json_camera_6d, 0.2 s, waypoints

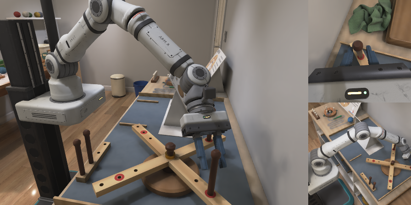R 137 143 459, 11 92 -38, -99 7 -13, 34. Base. Camera 480, -1 -92 -39
{"arm": {"position": [0.137, 0.143, 0.459], "rotation": [0.094, -0.392, -0.915, -0.989, 0.069, -0.131], "gripper": 0.034}, "base": [0.000, 0.000, 0.000]}

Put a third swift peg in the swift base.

{"arm": {"position": [0.129, 0.120, 0.486], "rotation": [0.094, -0.394, -0.914, -0.989, 0.068, -0.131], "gripper": 0.034}, "base": [0.000, 0.000, 0.000]}
